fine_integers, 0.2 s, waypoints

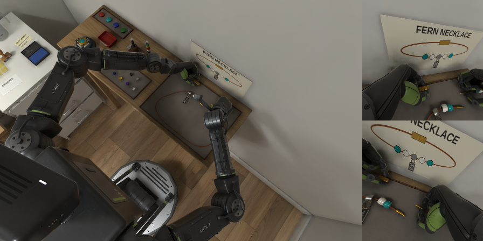R 604 -69 900, 3 26 -96, 99 -11 0, 5, tips 17 33 106, 18 62 108, 6 43 74, -10 40 66, -21 39 60. L 640 72 925, 0 -72 -70, -100 0 1, 4, tips 15 -33 124, 16 -62 125, 6 -43 72, -10 -40 64, -21 -39 57. Base. Camera 244 -186 1795, 23 20 -95, 65 -76 -1
60371,-6917,89977,-21997,-19644,-3030,519,1735,3279,10620,1804,6248,10788,621,4348,7437,-1001,4009,6591,-2135,3892,5959,63991,7202,92453,17537,-17474,7327,416,1490,-3316,12352,1556,-6163,12471,649,-4301,7168,-982,-3994,6398,-2108,-3939,5746,0,0,0

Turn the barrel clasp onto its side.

60365,-6902,89846,-21996,-19645,-3019,753,1671,3097,10729,1798,6263,10795,615,4349,7448,-1011,4012,6518,-2061,3891,5934,63489,7169,92405,17533,-17466,7322,1079,1545,-2793,12440,1494,-6466,12545,644,-4319,7285,-988,-4007,6511,-2094,-3894,5860,19,1,-5
